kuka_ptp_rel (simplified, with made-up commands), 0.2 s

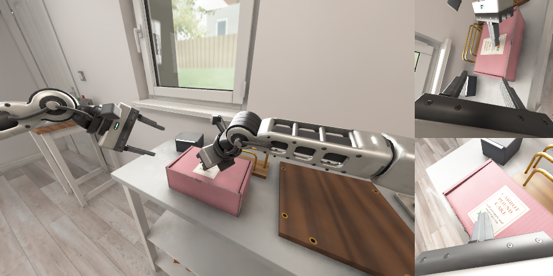R joints 96 5 -89 88 -102 57 30, 462 168 963, 32 53 -79, 86 -52 0, 0. L joints 73 101 -55 125 -67 49 -83, 409 308 1052, 65 -48 -59, -64 7 -77, 70. Torso joints 331. Base. Head 21 26. Camera 125 33 1236, 84 33 -44, 36 -93 0

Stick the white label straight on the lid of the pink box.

R: PTP_REL {A1 -0.65, A2 0.06, A3 -0.69, A4 0.98, A5 -1.32, A6 -0.54, A7 1.26}
